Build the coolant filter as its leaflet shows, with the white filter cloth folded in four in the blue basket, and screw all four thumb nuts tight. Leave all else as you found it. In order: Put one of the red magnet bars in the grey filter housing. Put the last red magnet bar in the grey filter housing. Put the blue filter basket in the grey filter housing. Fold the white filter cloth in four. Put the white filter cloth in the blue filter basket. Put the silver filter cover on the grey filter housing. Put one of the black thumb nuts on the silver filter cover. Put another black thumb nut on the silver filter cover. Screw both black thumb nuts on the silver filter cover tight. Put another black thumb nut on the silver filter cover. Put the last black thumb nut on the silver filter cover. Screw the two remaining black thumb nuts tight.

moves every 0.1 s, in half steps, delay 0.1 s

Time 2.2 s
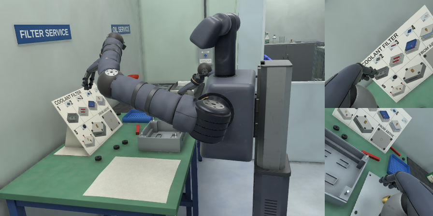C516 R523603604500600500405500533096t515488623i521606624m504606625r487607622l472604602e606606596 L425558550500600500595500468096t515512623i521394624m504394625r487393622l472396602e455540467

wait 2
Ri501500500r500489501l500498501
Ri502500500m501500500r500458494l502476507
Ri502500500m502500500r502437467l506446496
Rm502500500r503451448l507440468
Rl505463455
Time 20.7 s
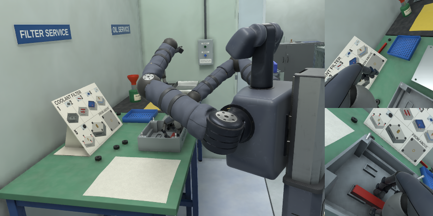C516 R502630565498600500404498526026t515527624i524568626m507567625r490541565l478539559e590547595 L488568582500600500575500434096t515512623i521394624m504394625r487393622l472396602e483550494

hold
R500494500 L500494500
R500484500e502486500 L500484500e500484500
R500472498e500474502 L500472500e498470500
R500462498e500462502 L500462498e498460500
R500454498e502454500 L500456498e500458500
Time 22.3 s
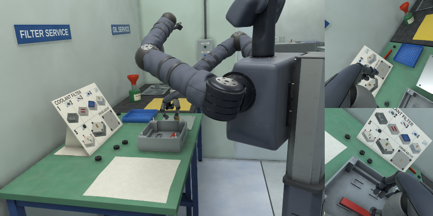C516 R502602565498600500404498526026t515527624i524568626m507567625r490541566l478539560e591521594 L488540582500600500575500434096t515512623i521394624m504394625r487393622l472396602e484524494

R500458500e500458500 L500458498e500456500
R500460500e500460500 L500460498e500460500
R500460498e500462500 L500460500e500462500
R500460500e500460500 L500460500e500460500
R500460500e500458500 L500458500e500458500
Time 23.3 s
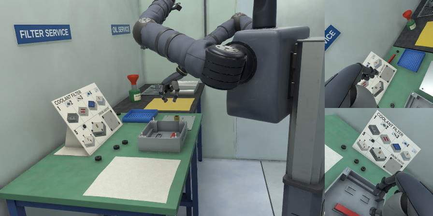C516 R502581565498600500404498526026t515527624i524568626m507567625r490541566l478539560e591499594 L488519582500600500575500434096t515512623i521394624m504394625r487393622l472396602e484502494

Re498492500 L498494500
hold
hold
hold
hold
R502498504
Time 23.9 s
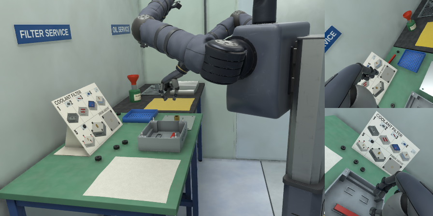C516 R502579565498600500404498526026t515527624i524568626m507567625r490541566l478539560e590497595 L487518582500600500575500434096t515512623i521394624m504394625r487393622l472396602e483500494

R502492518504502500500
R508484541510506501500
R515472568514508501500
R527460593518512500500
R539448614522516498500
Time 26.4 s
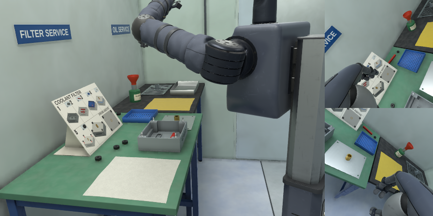C516 R581564641508600504410505542026t515527624i524568626m507567625r490541566l478539560e657543585 L488518582500600500575500434096t515512623i521394624m504394625r487393622l472396602e483499494

R458516476495474510500e465540507
R466510480495478508500e471530505
R475504485497484506500e477518506
R485502490e485510505
hold
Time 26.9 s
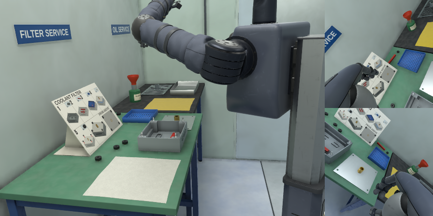C516 R570568635500600500402500522026t515527624i524568626m507567625r490541566l478539560e649553587 L488518582500600500575500434096t515512623i521394624m504394625r487393622l472396602e483499494

R500500500500500500500
hold
R500498500
hold
B504500494
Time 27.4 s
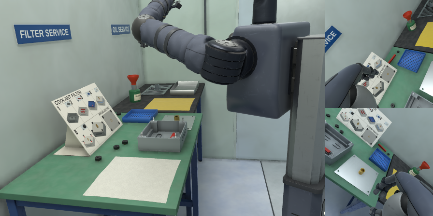C516 R570568635500600500402500521026t515527624i524568626m507567625r490541566l478539560e648554587 L488518582500600500575500434096t515512623i521394624m504394625r487393622l472396602e483499494

B512500483
B522499467
R498504504 L497504508 B531498450
R501506508 B539497435
B546496426
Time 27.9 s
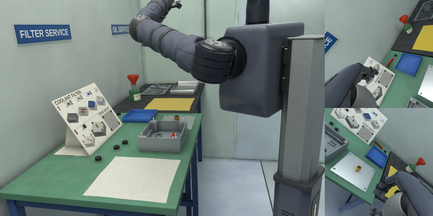C516 R576568642500600500404500529026t515527624i524568626m507567625r490541566l478539560e652554588 L490518597500600500569500428096t515512623i521394624m504394625r487393622l472396602e478499514

L506500505 B551495420
R502500500 B555494416
B557494416
R502500500 B557494418
B555494422
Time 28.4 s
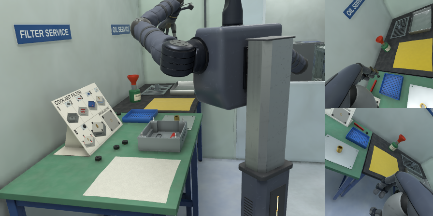C516 R604568658500600500414500552026t515527624i524568626m507567625r490541566l478539560e663553587 L510518635500600500549500413096t515512623i521394624m504394625r487393622l472396602e476499554

B551494428
B546495438
R500498496 B539496449
R496498496 B531497462
L494498495 B521497474
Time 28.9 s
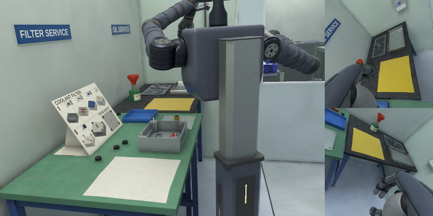C516 R636569667500600500430500572026t515527624i524568626m507567625r490541566l478539560e674553582 L538518669500600499525499403096t515512623i521394624m504394625r487393622l472396602e485499598

R494496495 B512498487
R494494495 L495496491
L495496491
hold
hold
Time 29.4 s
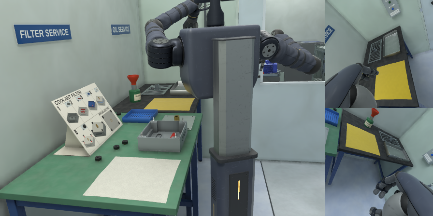C516 R641568669500600500434500575026t515527624i524568626m507567625r490541566l478539560e675554583 L543518675500600500521500402096t515512623i521394624m504394625r487393622l472396602e487499607

R502502502
hold
hold
hold
hold
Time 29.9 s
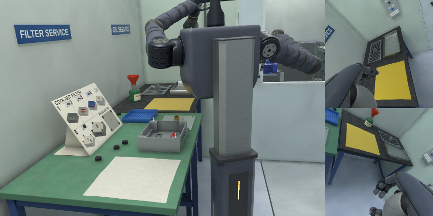C516 R641569668500600500434500575026t515527624i524568626m507567625r490541566l478539560e675554583 L544518675500600500520500402096t515512623i521394624m504394625r487393622l472396602e487500607

hold
B500500500
Lr500502500
Li501500500m501500500r500520501l501508504
Li502500500r501552487l503537506
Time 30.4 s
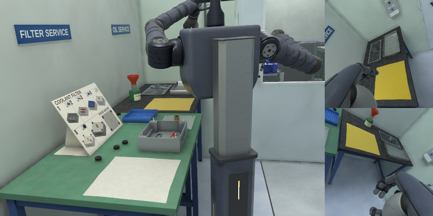C516 R641568668500600500434500575026t515527624i524568626m507567625r490541566l478539560e675554582 L544518675500600500520500402096t515512623i521394624m504394625r488394622l472396602e487500607

Li502500500m502500500r502561457l507561486
Lr502540448l506552460
Lr502513462l504525456
Lr501501488l500503475
Lr500500498l500500492
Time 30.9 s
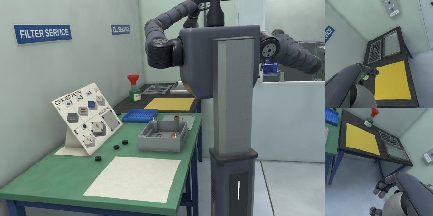C516 R641568668500600500434500575026t515527624i524568626m507567625r490541566l478539560e675554582 L544518675500600500520500402096t515512623i523394624m506394625r490460571l479462571e487500607

L496502500t500496501i500507501m500504500r500500497l500499495
L480512498t500488501i500515501m500512500
L458524498i501514501m500512500
L432540497500494500500t500487500i501511500m500512500
L412552497502486500500t500488500i500511500m500512500
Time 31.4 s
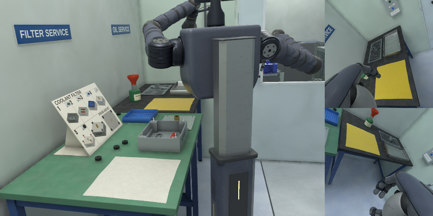C516 R642568668500600500434500575026t515527624i524568626m507567625r490541566l478539560e675554582 L540520675500600500520500402081t515502624i523408626m506404625r490460566l478461560e483502607

L406560494502482500500t500487500i500511500m500512500
L406560494502480500500t500487500i500511500m500512500e421538482
L410562495502480502500t500489500i500512500m500512500e428534479
L410560495502482502500t500490500i500506500m500511500e434534477
L410562495502482502500t500497500i500505500m500505500e436536473
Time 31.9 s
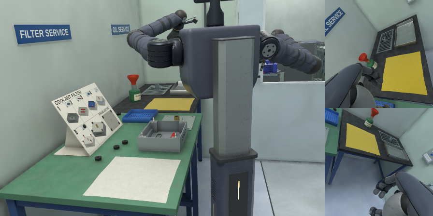C516 R641568668500600500434500575026t515527624i524568626m507567625r490541566l478539560e675553582 L516536674499600502535502406044t515483624i524426626m506423625r490460566l478461560e462512604

L408562495502482500500t500498500m500503500e435536467
L408562495502484500500t500501500m500501500
L410562495502484502500t500495499i500503499m500504499r500499499l501500499
L410562495502484502500t500497500i500500499m500501500r500499500l501500500
L410564493502484502500t500496499i500502499m500502499
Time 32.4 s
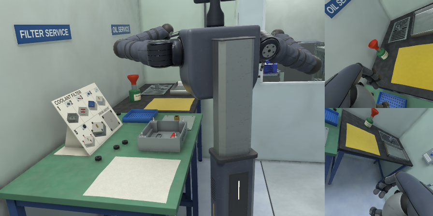C516 R641568668500600500434500575026t515527624i524568626m507567625r490541566l478539560e675554583 L492552673498600504549505413033t515478624i524431625m506430625r490460566l479461559e446522595

L410564495502484502500t500500501i500498500m500499500r500500501
L410564495502484502500e460524462
L410564495502486500500
L412564495502486500500
L412564493502484502500
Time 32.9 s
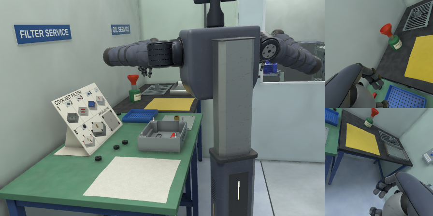C516 R641568668500600500434500575026t515527624i524568626m507567625r490541566l478539560e675554583 L468569671496600505561507421031t515476625i524430625m506430625r490460566l479461560e435530585

L414566493502484502500
L412566495504484502500e481520472
L412566495504484502500
L414566493502484502500
L416570494502484502500
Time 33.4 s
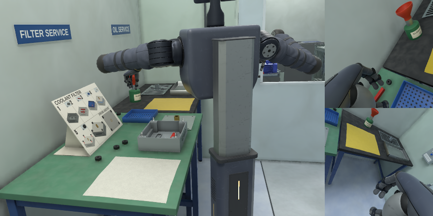C516 R641568668500600500434500575026t515527624i524568626m507567625r490541566l478539560e675554583 L442589670493600507573509432031t515476625i524430625m506430625r490460566l479461560e428538575

L414568493502482502500
L416570494502482502500
L418572494504482504500e504522498
L420574494504480504500
L422574492504476504500
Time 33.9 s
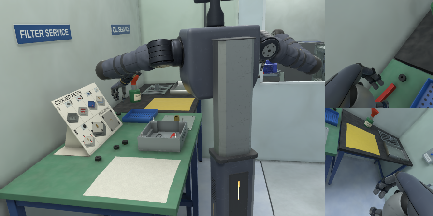C516 R641568668500600500434500575026t515527624i524568626m507567625r490541566l478539560e675554582 L422606668490599506582512443031t515476625i524430625m506430625r490460566l479461560e428544573

L429576491502474504500
L448564493502476504500
L466548495502480502500
L484524498502490502500
L496508500
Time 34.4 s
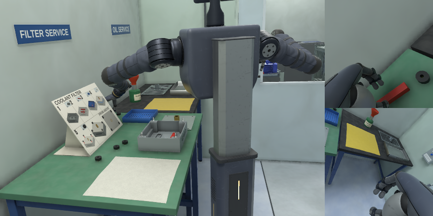C516 R641568668500600500434500575026t515527624i524568626m507567625r490541566l478539560e675554582 L406623666486599505591515462031t515476625i524430625m506430625r490460566l479461560e434552577

hold
hold
L502508500
L504516498500498500500
L504526498
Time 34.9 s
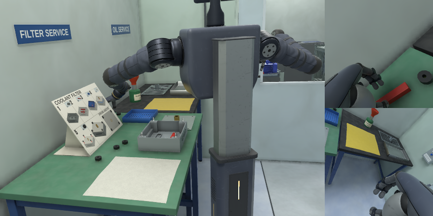C516 R641568668500600500434500575026t515527624i524568626m507567625r490541566l478539560e675554582 L405625666486599506592515463031t515476625i524430625m506430625r490460566l479461560e435553578

L502530500
L500528500
L500518500
L500510500
hold
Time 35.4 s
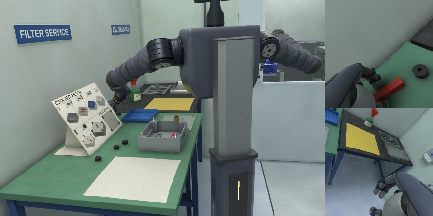C516 R641568668500600500434500575026t515527624i524568626m507567625r490541566l478539560e675554582 L406631666486599506592515463031t515476625i524430625m506430625r490460566l479461560e438556579

L500500498
hold
hold
Lt500494499i500502500m500503500
Lt500493499i500503500m500504500
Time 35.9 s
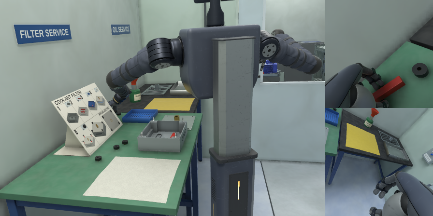C516 R641568668500600500434500575026t515527624i524568626m507567625r490541566l478539560e675554582 L406632666486599506592515463029t515475625i524430625m506431625r490460566l479461560e438556579

Li500503501
Lt500496500i500503500m500504500
Li500504500m500504500
Lt500498500i500505500m500504500
Lt499497500i500504500m500499500
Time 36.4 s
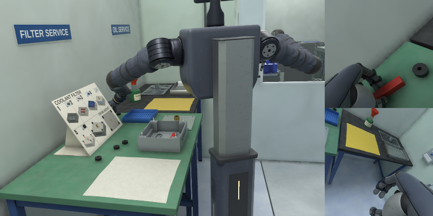C516 R641568668500600500434500575026t515527624i524568626m507567625r490541566l478539560e675554582 L406632666486599506592515464017t516468624i524435625m506436625r490460566l479461560e438556579

Lt499499500i500505500
Lt500497499i499502499m500502499
Lt501491497i499505498m500506498r500500498l500500498
Lt502485495i499507497m500509497r500500497
Lt502484495i499508498l500500497
Lr500500497
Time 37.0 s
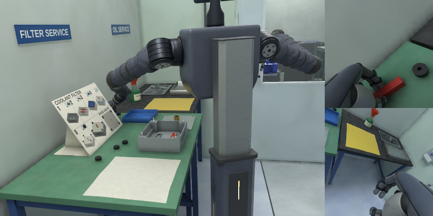C516 R641568668500600500434500575026t515527624i524568626m507567625r490541566l478539560e675554582 L406632666486599506592515464014t515467624i524438625m506438624r490460564l479460558e438556579

Lr500500497l501500498
Lr500500497l501499498
Lr500500497l500499498
hold
L500498500r500499497l500500498
L500488500
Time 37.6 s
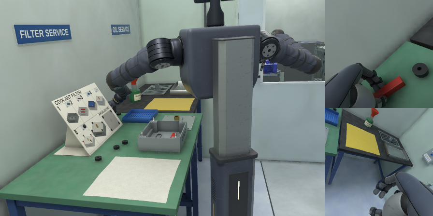C516 R641568668500600500434500575026t515527624i524568626m507567625r490541566l478539560e675554582 L406632666486599506592515463013t515466624i524438625m506438625r491460559l479459554e438556579

L502474500l500499498e488482499
L516450500r499499498l500499498
L534430499
L551422497
L563422494r500498499
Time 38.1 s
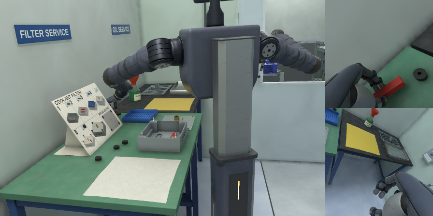C516 R641568668500600500434500575026t515527624i524568626m507567625r490541566l478539560e675553582 L409623666486599506592516464013t515466624i524438625m506438625r490458556l478459551e434551577

L574428487
L578434482e488474497
L583444476500500500500e492478499
L585452470e496484502
L590462465e500492504
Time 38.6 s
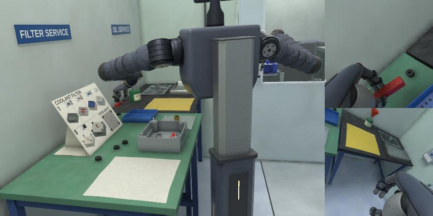C516 R641568668500600500434500575026t515527624i524568626m507567625r490541566l478539560e675553582 L428605662485599506592516464013t516467624i524438625m506438625r490457555l478459551e430545575

L592468461
L591476457
L589482453
L590488447
L588494445e516512516
